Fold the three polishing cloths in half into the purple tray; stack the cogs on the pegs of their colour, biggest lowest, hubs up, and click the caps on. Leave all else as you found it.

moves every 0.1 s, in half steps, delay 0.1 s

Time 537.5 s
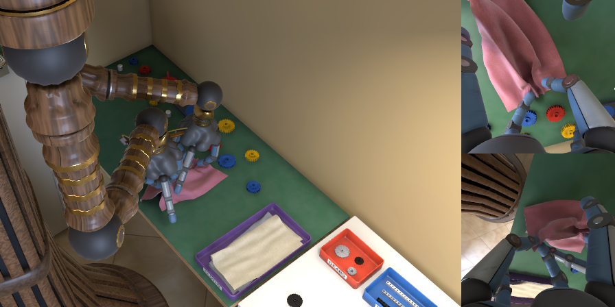C549 R460853531503599510595494530000t500491677i615500677m499510677r376500674e439759424 L481866566483599503406483529027t500524679i646500657m500477679r355500658e397759548

L492502512501502507500
L494504513504504506500
L495508511502502505500
L497512505500502504500
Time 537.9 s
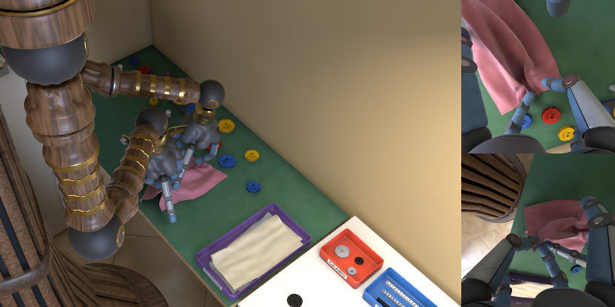C549 R460853531503599510595494530000t500491677i615500677m499510677r376500674e439759424 L479867570478597504407478530028t500524679i646500657m500476679r355500658e400758552

L496514503
L497514501
L498510499
L498506499
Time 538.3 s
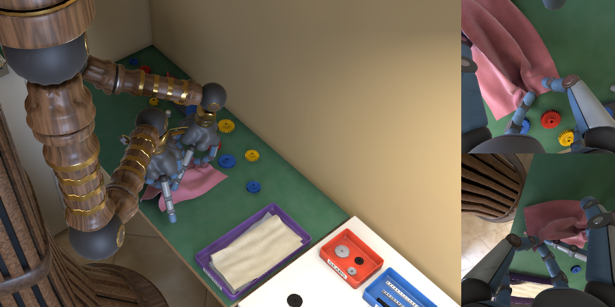C549 R460853531503599510595494530000t500491677i615500677m499510677r376500674e439759424 L479870571476597504408476531025t500524679i646500657m500479677r355500658e402758555

L498504499m500497502
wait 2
Lm500496502
Lm500495502
R498496499
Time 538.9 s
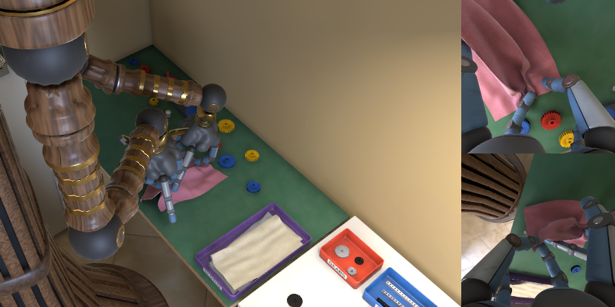C549 R460853531503599510595494530000t500491677i615500677m499510677r376500674e439759424 L479871571476597504408476531026t500524679i646500657m500478678r355500658e402758555

R496494498503498499500
R495492497 Lm500494503
R492490498503498499500
R492488498503496499500
